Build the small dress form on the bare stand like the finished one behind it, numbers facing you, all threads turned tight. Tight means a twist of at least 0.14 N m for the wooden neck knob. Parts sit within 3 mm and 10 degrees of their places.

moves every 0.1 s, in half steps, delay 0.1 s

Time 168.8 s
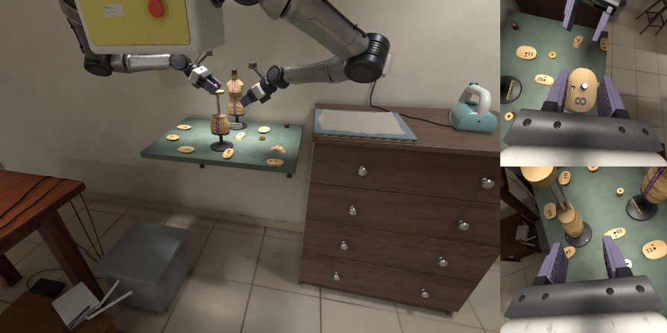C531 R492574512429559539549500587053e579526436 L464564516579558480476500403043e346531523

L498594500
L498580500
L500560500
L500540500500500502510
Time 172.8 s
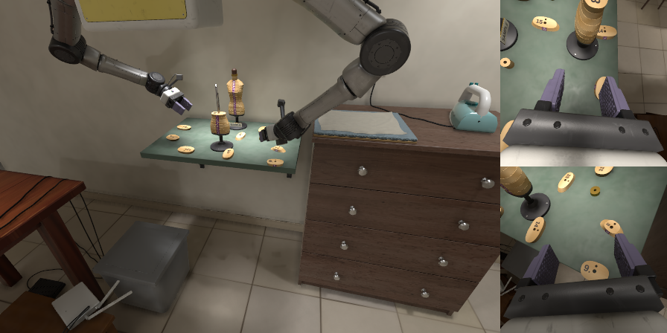C531 R518600478477553582596500527083e575515409 L424588530574563475468500405053e328516510

R510530490494536498500
R510530488494536500500
R510528488496534500500
R510526490496530500500
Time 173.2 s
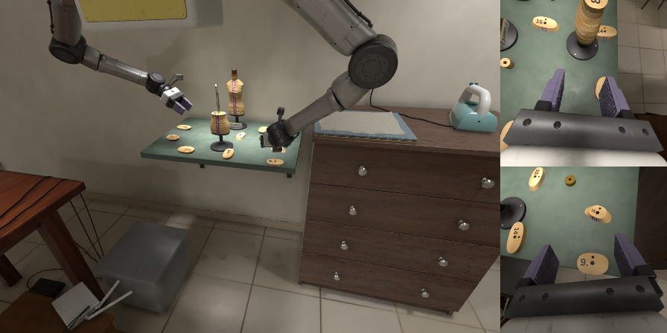C531 R520607476500557582600500500083e569523406 L424588530574563475468500405053e328516510

R508522492496524500500
R504518496498518500500
R504512498500512500500
R500506500
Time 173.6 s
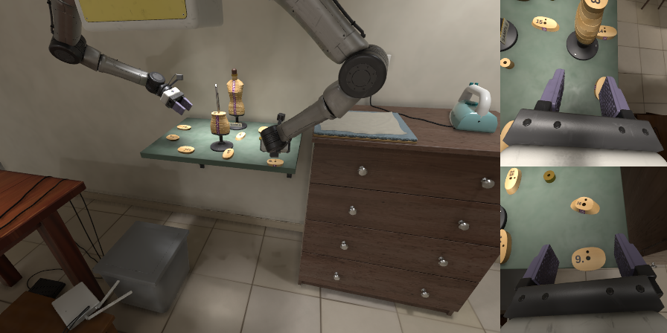C531 R521612474514558580599500483083e564528404 L424588530574563475468500405053e328516510

hold
hold
R502520506e494508512
R502540510500500500495e484520518 L498500500
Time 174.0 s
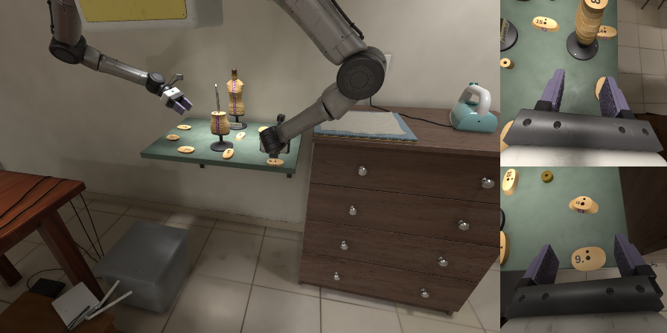C531 R522613474515558580598500482083e563528404 L424588530574563475468500405053e328516510

R500548510
R500548502
R500538500
R500524500
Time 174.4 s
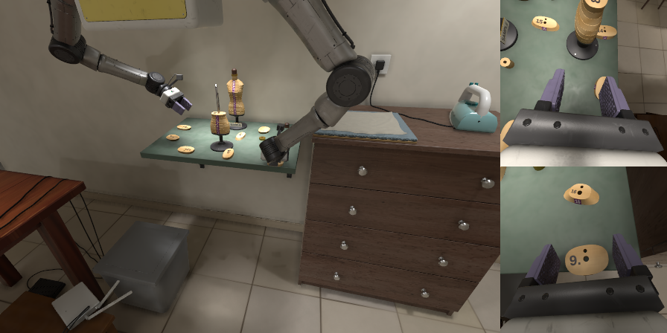C531 R522623475515558580598500482078e559533407 L424588530574563475468500405053e328516510

R500510500
hold
hold
R500500500500500500494
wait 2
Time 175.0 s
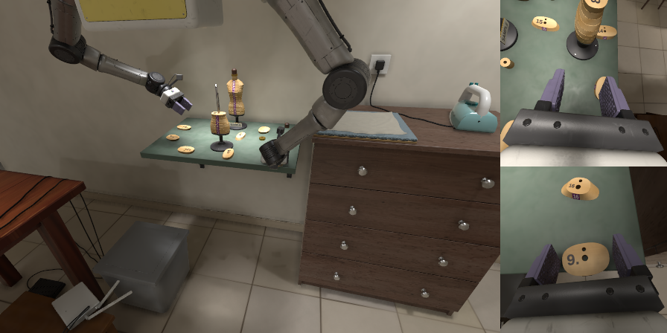C531 R522625476515558580598500482078e557535407 L424588530574563475468500405053e328516510

hold
R500500500500500500494
hold
R500500500500500500494
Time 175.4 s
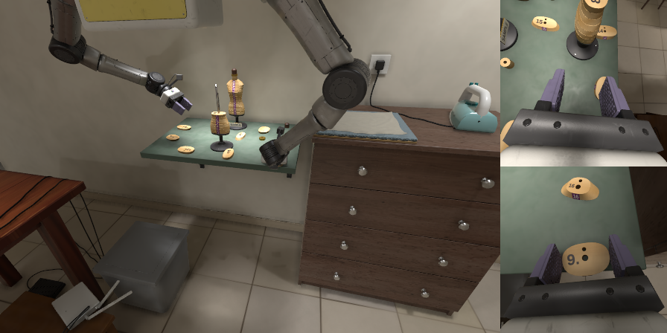C531 R522625476515558580598500482068e557535407 L424588530574563475468500405053e328516510

hold
R500500500500500500494
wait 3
R494478504
R486454508500502500500
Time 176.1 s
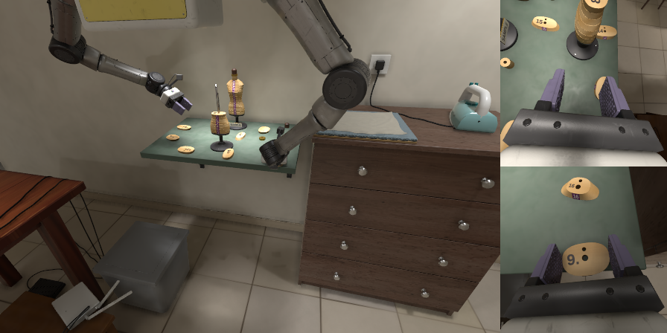C531 R522625476515558580598500482067e557535407 L424588530574563475468500405053e328516510

R474434516500504500500
R460422522500504500500e512490502
R450418526502506500500e506498506
R448418530502506500500e496506508
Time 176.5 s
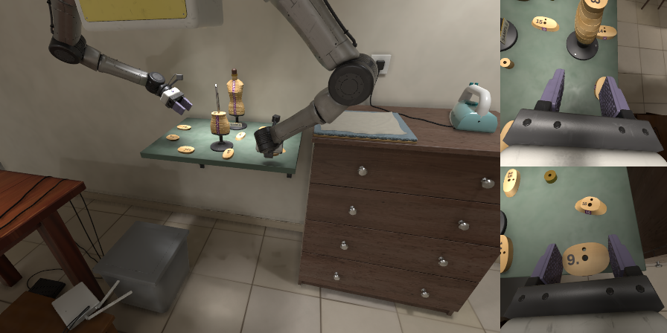C531 R516612479516559579598500480067e560532406 L424588530574563475468500405053e328516510

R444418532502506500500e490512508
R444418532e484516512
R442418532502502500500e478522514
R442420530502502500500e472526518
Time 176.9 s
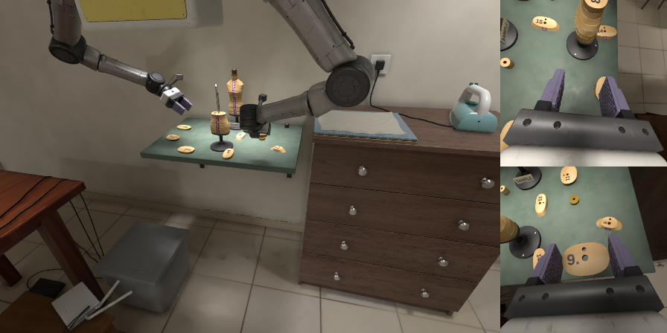C531 R504594485520558579597500476067e558534408 L424588530574563475468500405053e328516510

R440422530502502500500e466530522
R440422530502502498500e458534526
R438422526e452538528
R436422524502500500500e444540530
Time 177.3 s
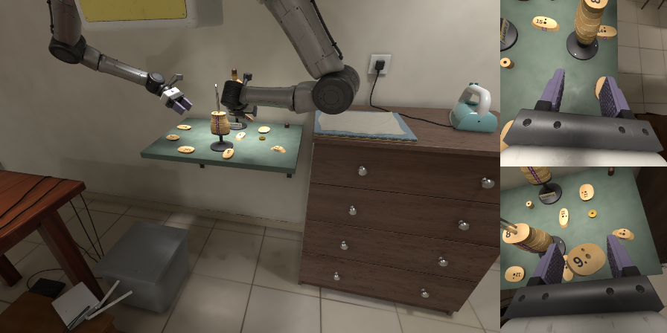C531 R492576492521557579597500474061e551541413 L424588530574563475468500405053e328516510

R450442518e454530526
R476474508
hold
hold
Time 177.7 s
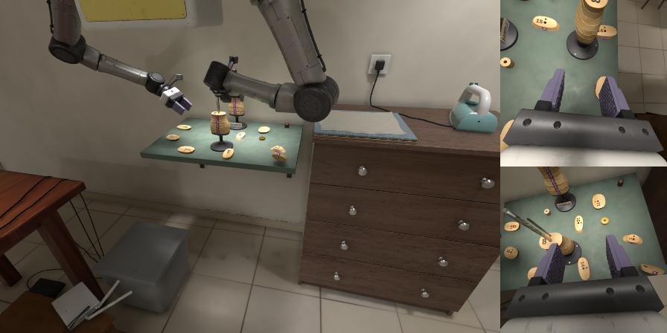C531 R481564496521556580597500474061e542547418 L424588530574563475468500405053e328516510

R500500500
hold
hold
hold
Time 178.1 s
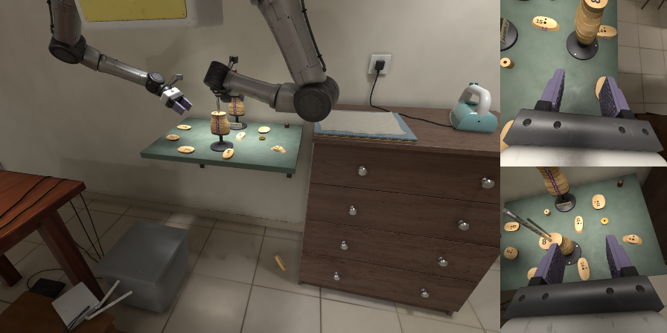C531 R482564496521556580597500474061e542547418 L424588530574563475468500405053e328516510

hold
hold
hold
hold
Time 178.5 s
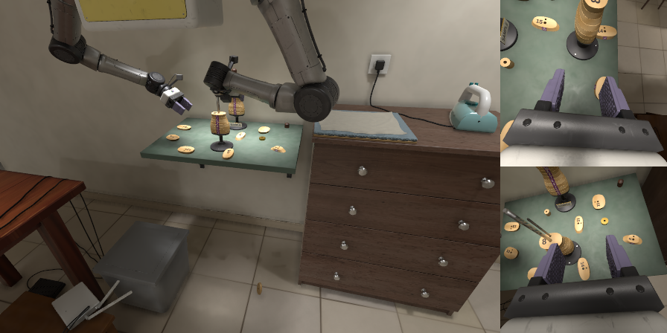C531 R482564496521556580597500474061e542547418 L424588530574563475468500405053e328516510

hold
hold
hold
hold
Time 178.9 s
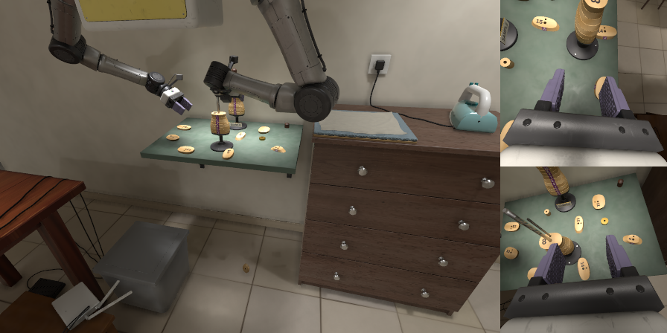C531 R482564496521556580597500474061e542547418 L424588530574563475468500405053e328516510

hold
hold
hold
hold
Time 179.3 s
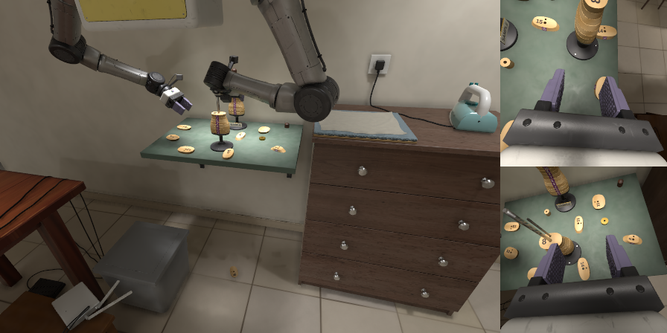C531 R482564496521556580597500474061e542547418 L424588530574563475468500405053e328516510

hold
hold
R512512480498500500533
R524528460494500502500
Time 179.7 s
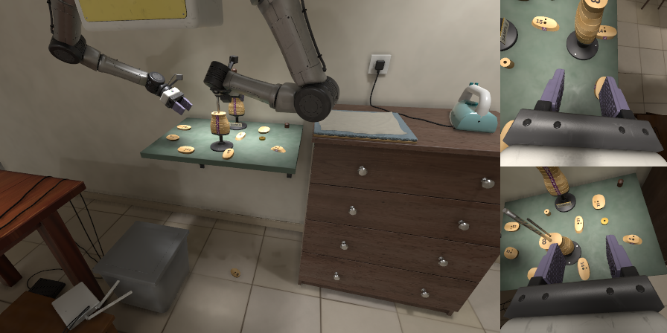C531 R482564496521556580597500474061e542547418 L424588530574563475468500405053e328516510

R538542438492500502500
R546550426490500502500
R550554418486500504500e558448452
R552556418484500504500 L500500500
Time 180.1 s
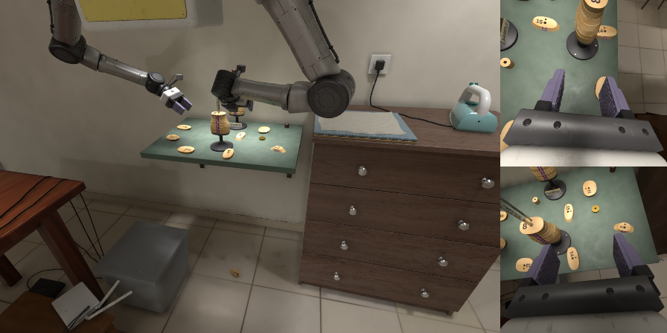C531 R489573483520561577597500474084e551540408 L424588530574563475468500405053e328516510

R552556418482500504500
R548556416480500504500
R550556416480500506500
R550556416480500506500
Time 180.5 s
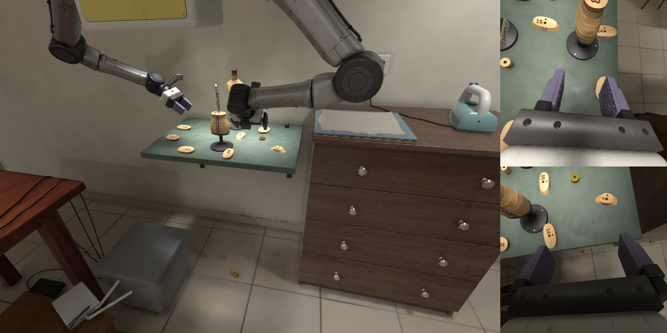C531 R500585465518571568597500475094e562528399 L424588530574563475468500405053e328516510

R550556416482500504500
R548554420486500502500e528460488
R542546430490500502500
R536538444492500502500
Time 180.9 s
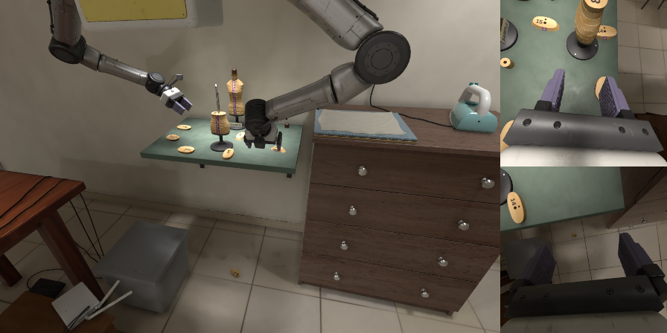C531 R510597447515580559597500475094e569518395 L424588530574563475468500405053e328516510

R524528460
R516518474
R508508488
hold
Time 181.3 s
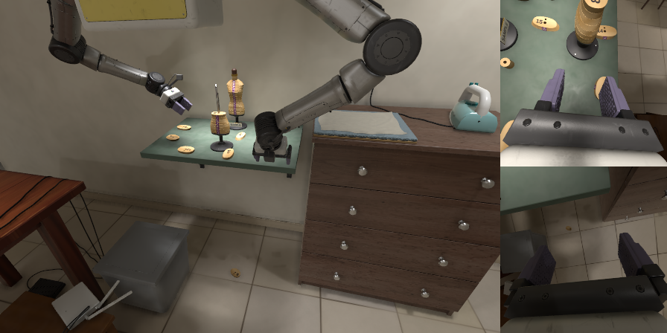C531 R516603437515582556597500475094e570514393 L424588530574563475468500405053e328516510

hold
hold
L494502476500498500509
L486504448
L476510422500496502500
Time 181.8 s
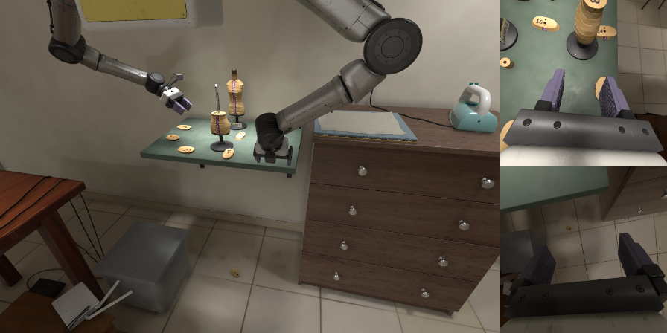C531 R517604437515582556597500475094e570514393 L424588529574563475468500405053e327516509

L472516410500494502500
L473526402500494500500
L473534402500494500500
L473540402500494502500
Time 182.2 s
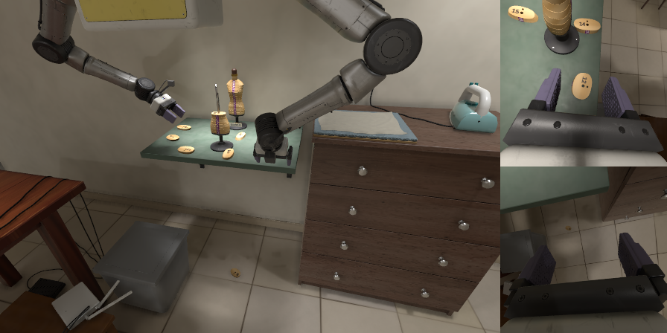C531 R516604437515582556597500475094e570514393 L418591510574563478472500404062e320514502

L475544404500494504500e488506470
L475548408500494504500e494512472
L474552412502494504500e498518468
L472558410502492506500
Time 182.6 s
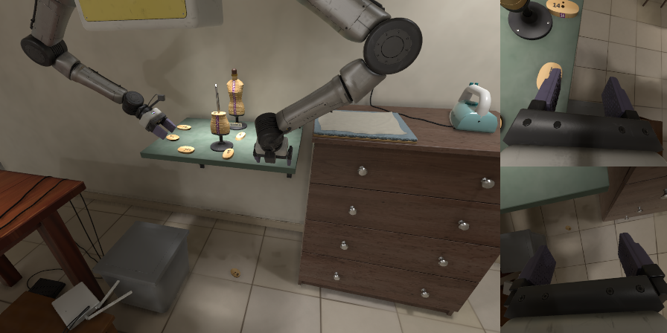C531 R516604437515582556597500475094e570514393 L412601489574565482476500403062e317516494

L474560412502492506500
L474564414500492508500
L476564418502492510500
L476566418502490512500
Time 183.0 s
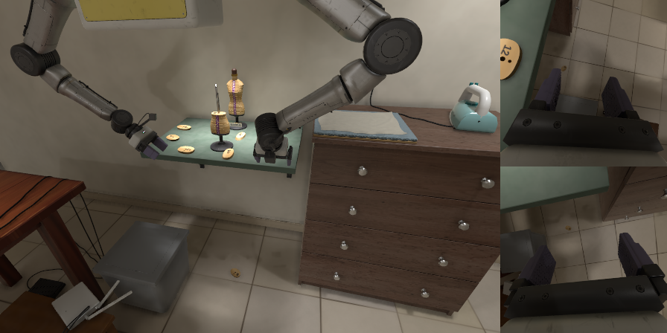C531 R516604437515582556597500475094e570514393 L406614470572568487482500402062e316523479

L474570416502488514500
L474570420502488516500
L474570422502488520500
L474570424502486524500
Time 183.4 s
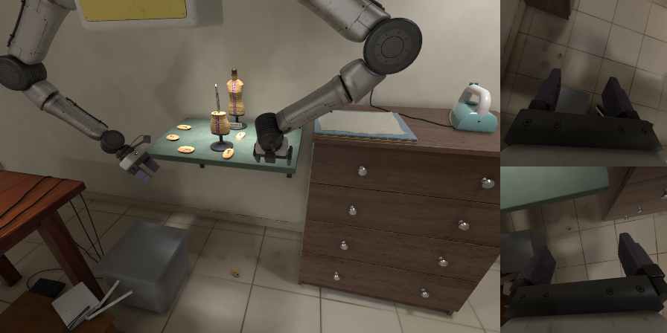C531 R516604437515582556597500475094e570514393 L401629452566575494490500401062e319530454

L474564426500484528500
L478550440500484526500
L482536456500486524500
L488522474500490518500
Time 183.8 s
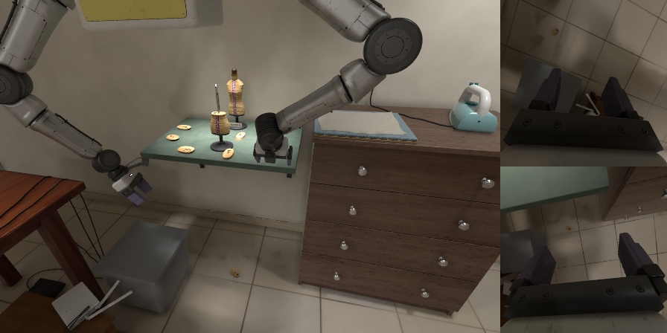C531 R517604437515582556597500475094e570514393 L395642437551586500501500400062e330533426

L494512484500494512500
hold
L500502500
hold
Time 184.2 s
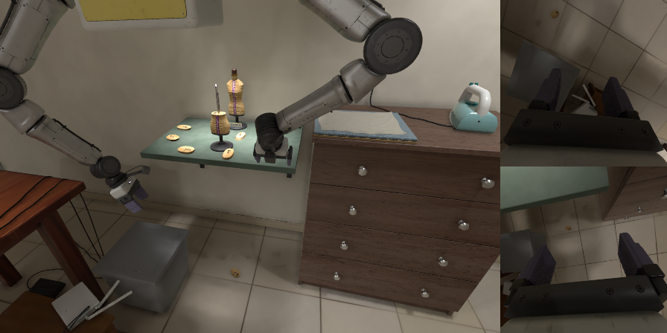C531 R516604437515582556597500475094e570514393 L393645432543590503506500400062e338532415

hold
hold
B500493494
B500482484
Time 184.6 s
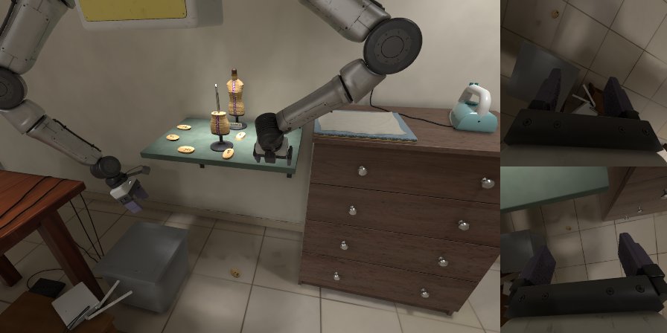C531 R516604437515582556597500475094e570514393 L393645433543590503506500400062e338532415

B500469472
B501458462
B503449453
B505442447
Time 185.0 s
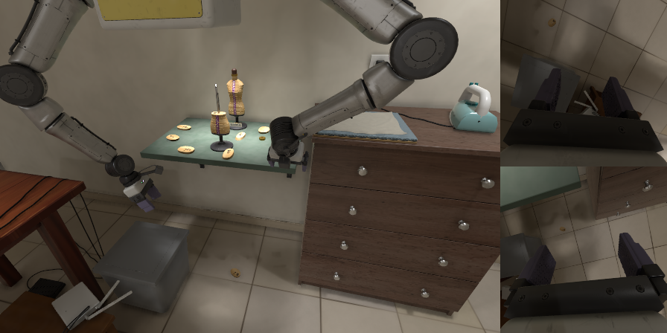C531 R530604426520582554594500466094e578514380 L407645433543590499497500400062e348532419

B507438445
B510437444
B512440445
B513446449
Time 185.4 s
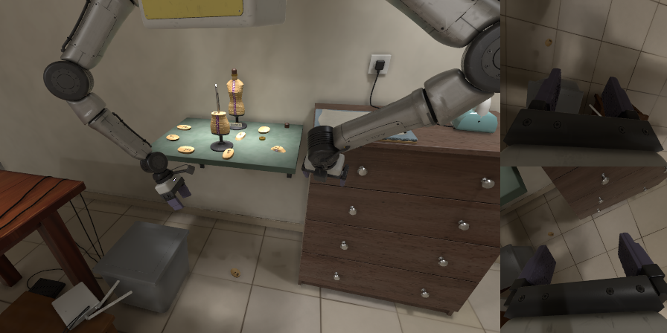C531 R556604406529582550587500450094e594514353 L436645434542590492480500402062e374532430

B514454456
B513463464
B509474474
B505486486
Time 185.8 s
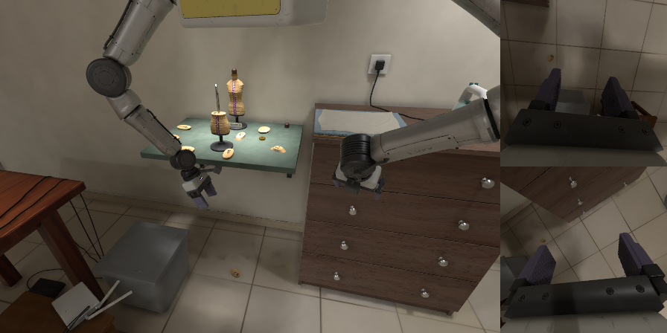C531 R573603392535582546580500440094e605514332 L457646435541590486468500405062e397532439

L492498500
hold
hold
hold
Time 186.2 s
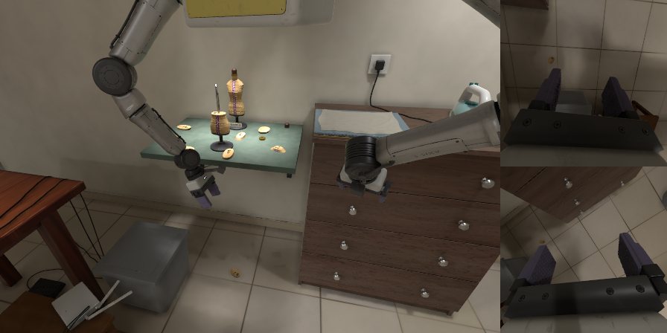C531 R574604390535582546579500439094e606514328 L459645435540590486466500406062e401532440

hold
hold
hold
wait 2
R500506500 L500506500
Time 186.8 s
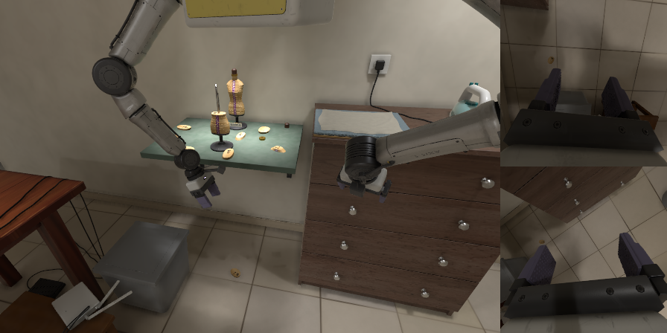C531 R574604390535582546579500439094e606514328 L459645435540590486466500406062e401532440

R500512500e500512500 L500512500e500512500
R500518500e502520500 L500518500e498520498
R500524500e502526500 L500524500e498526498
R500530500e500532500 L500530500e498530500
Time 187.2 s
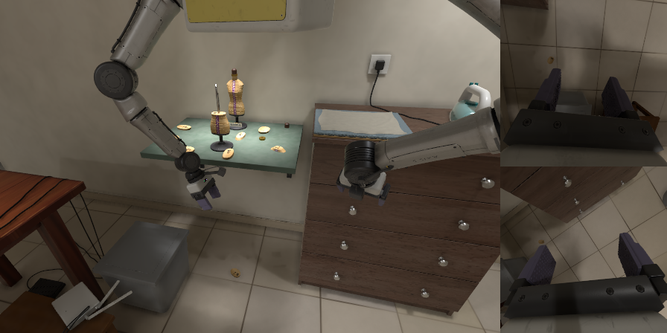C531 R574607390535582546579500439094e606517328 L459649435540590486466500406062e401534440

R500538500e500538500 L500538500e500538500
R500542500e498542500 L500542500e500542500
R500548500e498544500 L500548500e504546502
R500550500e496546502 L500550500e506548504
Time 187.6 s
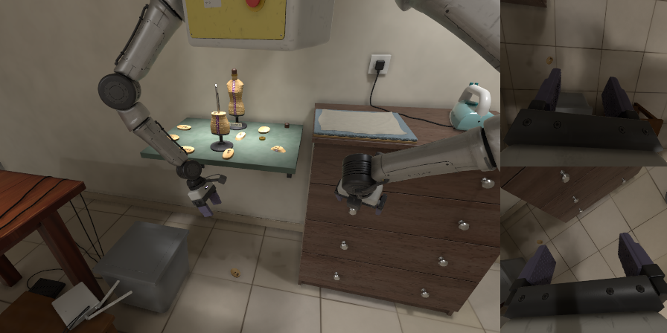C531 R574616390535582546579500439094e606524328 L459657435540590486466500406062e401542440

R500546500e498544502 L500546500e504544504
R500540500e500540500 L500542500e500540502
R500538500e500540500 L500538502e498540500
R500542500e500542500 L500542502e500542500
